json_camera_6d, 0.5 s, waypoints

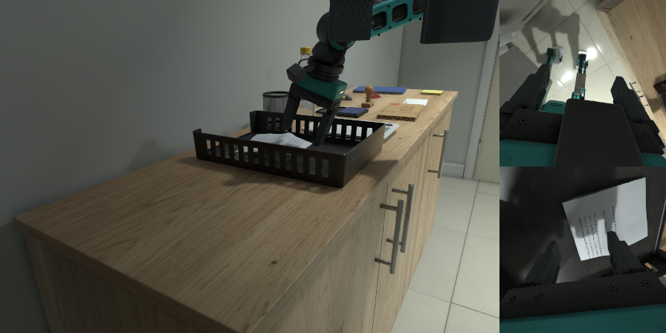R 113 -74 768, -23 84 50, -79 -45 40, 68. L 79 -82 203, 3 94 34, -19 -33 93, 94. Camera 987, -3 -94 -34
{"right": {"position": [0.113, -0.074, 0.768], "rotation": [-0.565, 0.303, -0.767, -0.794, -0.454, 0.405], "gripper": 0.068}, "left": {"position": [0.079, -0.082, 0.203], "rotation": [-0.982, 0.094, -0.166, -0.188, -0.329, 0.925], "gripper": 0.094}}

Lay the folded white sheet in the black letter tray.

{"right": {"position": [0.118, -0.148, 0.734], "rotation": [-0.562, 0.300, -0.771, -0.827, -0.186, 0.531], "gripper": 0.068}, "left": {"position": [0.079, -0.082, 0.203], "rotation": [-0.982, 0.094, -0.166, -0.188, -0.329, 0.925], "gripper": 0.094}}
